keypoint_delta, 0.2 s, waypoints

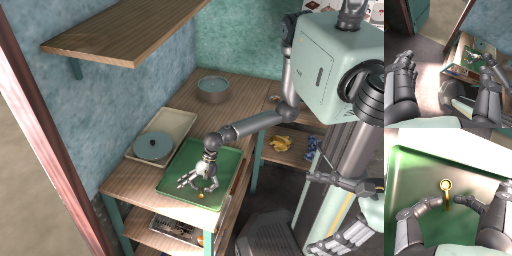R -1 1007 764, -23 91 -35, -97 -21 11, 18, tips 0 -19 129, 23 99 132, 0 17 131, -23 103 129. L 227 501 322, -72 64 29, 14 -27 95, 126, tips 0 76 145, 23 -74 147, 0 -74 147, -23 -74 147. Base. Camera 1026, -3 65 76, 100 4 0

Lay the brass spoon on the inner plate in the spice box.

R500503496504500498496498499t500500500i500503497m500500499r500500500 L500500500 B500500500
